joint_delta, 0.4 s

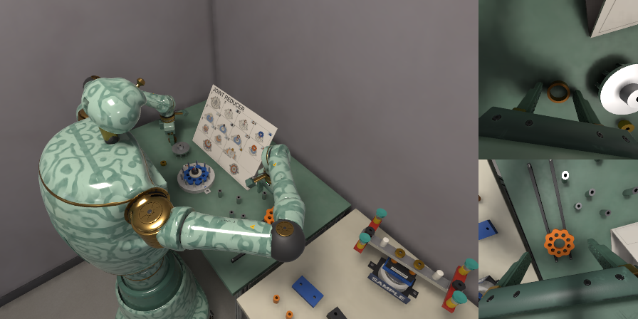R joints 107 54 -101 112 -118 102 -154, 446 -251 163, 0 0 -100, 0 100 0, 110. L joints 75 78 -93 110 100 -82 33, 384 416 14, 0 1 -100, -42 -91 0, 60. Torso joints 336. Base. Camera -17 -697 1002, 42 57 -71, 80 -59 0

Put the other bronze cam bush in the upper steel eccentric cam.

L500502501504497500503470 B500500500
